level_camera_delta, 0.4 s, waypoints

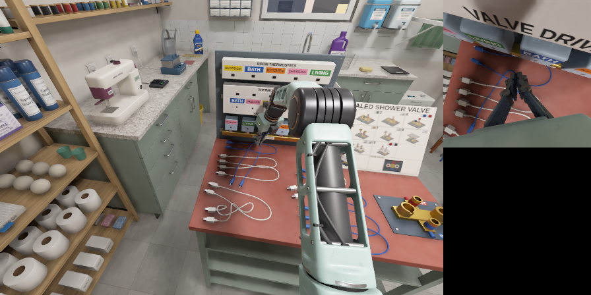R 182 559 718, -11 94 32, 93 -2 38, 3. Base. Camera 636, 0 64 77, 100 0 0

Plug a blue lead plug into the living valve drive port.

R469359455515503498497 B500500500
